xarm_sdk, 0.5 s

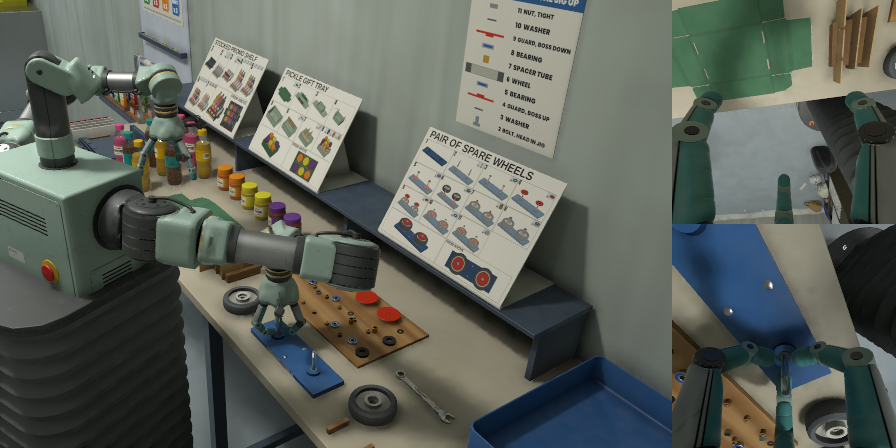R 318 -296 19, 0 0 -100, -14 99 1, 22, tips 0 -19 133, 16 9 133, -16 10 133. L 479 192 250, 0 0 -100, 0 -100 0, 142, tips 0 82 147, 71 -41 147, -71 -41 147. Base. Camera -640 -1026 923, 76 46 -46, 54 -84 4
right.set_servo_cartesian([317.5, -296.5, 18.7, 179.7, -0.2, -171.9])
right.set_gripper_position(129)
right.move_thumb(0.0, -18.8, 132.7)
right.move_index(16.2, 9.3, 132.7)
right.move_middle(-16.4, 9.5, 132.6)
left.set_servo_cartesian([478.8, 191.7, 249.7, -179.9, 0.1, 0.0])
left.set_gripper_position(850)
left.move_thumb(0.0, 82.0, 146.6)
left.move_index(71.1, -41.0, 146.5)
left.move_middle(-71.1, -41.0, 146.5)
base.move(0.0, 0.0, 0.0)

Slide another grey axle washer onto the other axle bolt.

right.set_servo_cartesian([327.1, -301.0, 68.6, 179.7, -0.2, -171.8])
right.move_thumb(0.0, -18.9, 132.7)
right.move_index(15.6, 8.7, 132.7)
right.move_middle(-16.3, 9.4, 132.5)
left.set_servo_cartesian([478.7, 191.6, 249.8, -179.9, 0.1, 0.0])
base.move(0.1, -0.1, 0.0)
